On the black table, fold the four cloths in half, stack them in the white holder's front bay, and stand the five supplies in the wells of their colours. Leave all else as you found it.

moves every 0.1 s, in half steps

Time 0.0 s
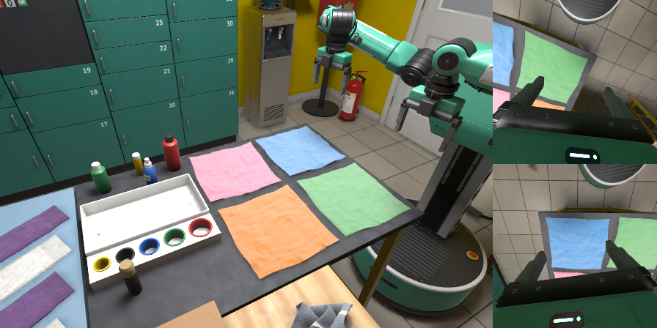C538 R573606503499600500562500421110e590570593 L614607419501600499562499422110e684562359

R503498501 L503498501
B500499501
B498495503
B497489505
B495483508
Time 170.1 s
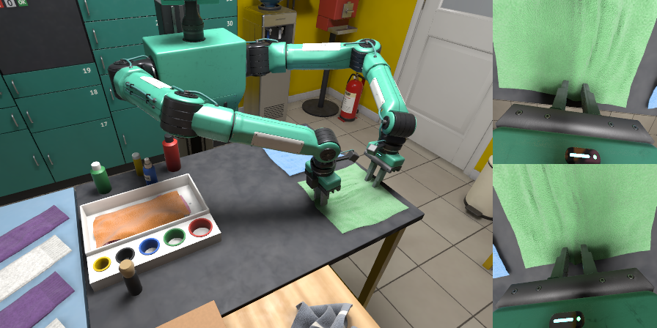C538 R558661420513599506541500409023e460586417 L604663441487599494458500591024e608587535

hold
R498502501500500500497
R498502501500500500495 L498500501499500498495
hold
R496502500500500500497 L498500501500500500497
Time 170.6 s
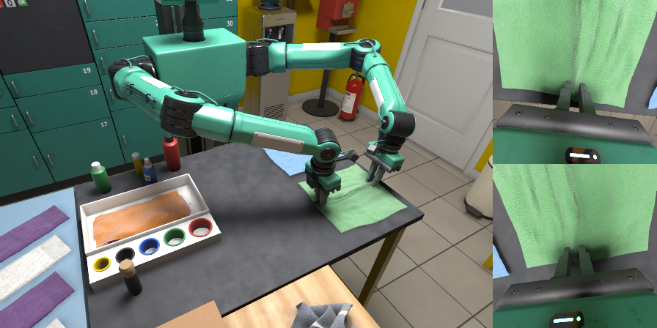C538 R558661420512599506541500409015e460586417 L604663441488599494458500591015e608587535

hold
hold
R497502499500500500494 L498500501500500500494
R498502501500500500494 L498500501500500500494
R498502501500500500495
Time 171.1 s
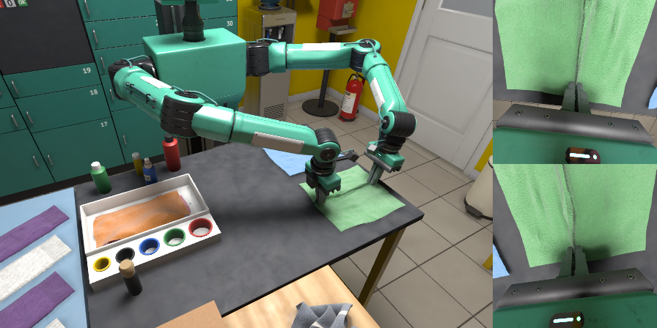C538 R558661420512599506541500409004e460586417 L604663441487599494458500591003e608587535

hold
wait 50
R498498501 L497496502
R498492501499498498500 L496490500
R499480503 L497478499499498498500
R498468501 L496466500
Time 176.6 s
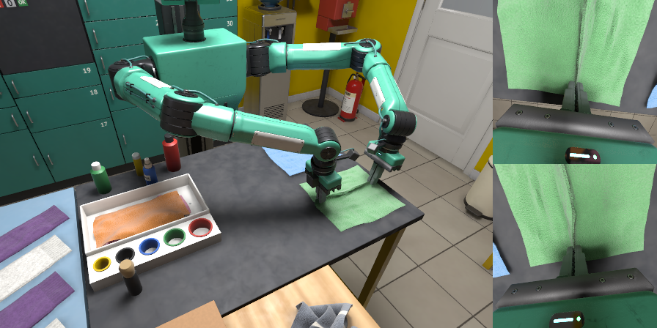C538 R559660420513599505542500409003e460585417 L604661441488599494457500590003e608586535

R497456502 L497456502
R497448502 L497448502
R498438501 L497438502
R497428499 L498428501500502500495e496472500
R493416499 L494416501
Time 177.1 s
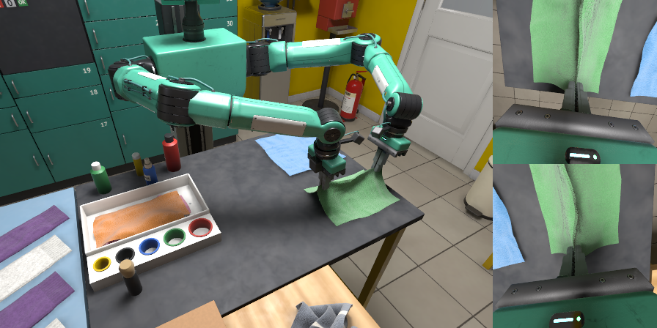C538 R559645420513599505542499409003e458577417 L604646441488599493457501590002e608581537

R487408498 L488408500
R482410496 L480412497
R474422494 L472422495
R459438489 L456436488
R442452482 L442452482e488472475
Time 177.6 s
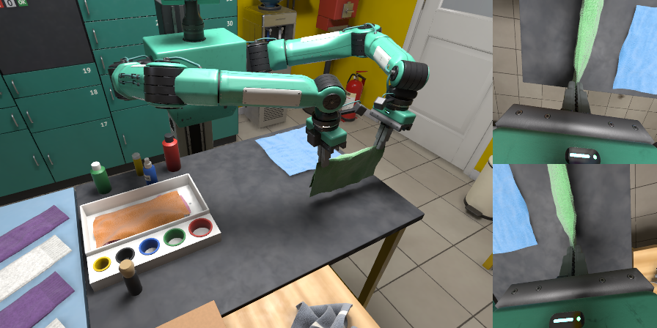C538 R553623419513599505542499409003e451566416 L598625439488599493458501591002e606573536

R423462477 L424460476e485470465
R409466473 L409466473
R406474472e417480471 L405474473
R409480473e419484474 L408480476
R414486477e421490478 L412484478
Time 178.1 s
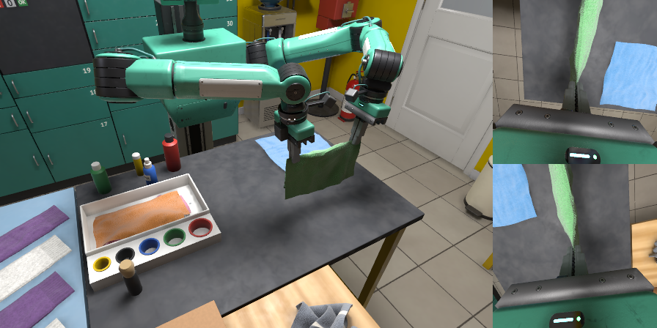C538 R530616411513599505542499409003e429559408 L575617432488599494458501591002e602566526

R415488479 L413488480501498502500
R413490480 L412490483
R411488481 L411490481
R412490483501498502500 L412490483e472478454
R412492483 L411490484
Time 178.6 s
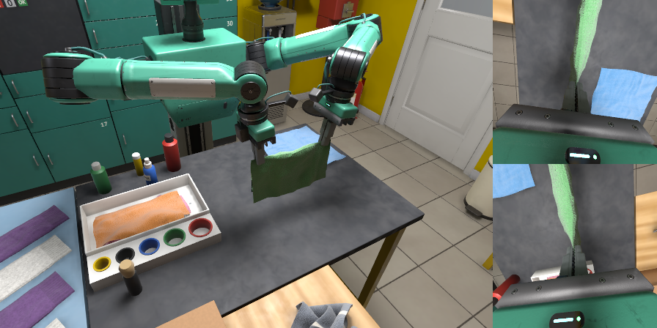C538 R506613406513599505543499410003e406558404 L552614426488599494457500590002e595561515

R411494481 L411492484500498500500
R411494481e418506500 L411494484
R411494481500498500500e418506505 L412496483
R413494480e421512506 L412496483
R413498480e424516508 L411498481
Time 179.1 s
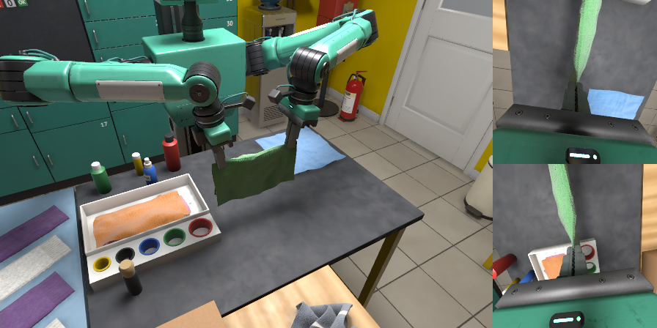C538 R482612400513599505544499410003e382560405 L528613421488599494456500590002e586556502

R415500479e424518511 L413498480498498501500
R415500479500498500500e427520513 L416498481
R413498480e427518518 L414500482
R413500480 L414500482
R415500479 L414500482500498500500
